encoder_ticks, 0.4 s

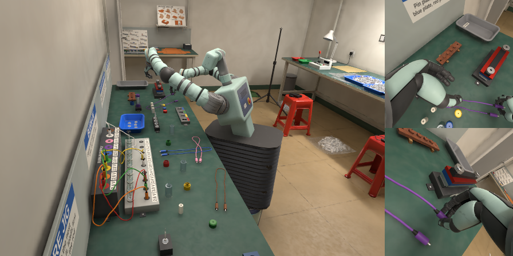R joints 103 68 -70 113 92 -109 126, 621 -192 62, 3 0 -100, 93 -38 3, 7, tips 12 28 104, 20 48 105, 5 47 105. L joints 134 38 -86 52 140 -86 97, 695 -26 233, -26 -60 -76, -88 -18 44, 30, tips 13 -18 105, 20 -61 106, 5 -60 105. Torso joints 71. Base. Camera -287 1552 747, 34 -82 -45, -91 -41 5
3223,2820,1249,3333,3096,808,3487,7,12,28,104,20,48,105,5,47,105,3577,2479,1069,2636,3637,1073,3156,30,13,-18,105,20,-61,106,5,-60,105,71,0,0,2048

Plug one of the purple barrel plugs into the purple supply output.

3211,2818,1277,3418,2873,834,3587,0,14,45,99,18,40,102,4,39,101,3565,2450,1067,2632,3615,1100,3163,30,13,-18,105,20,-61,105,5,-61,105,70,0,0,2048
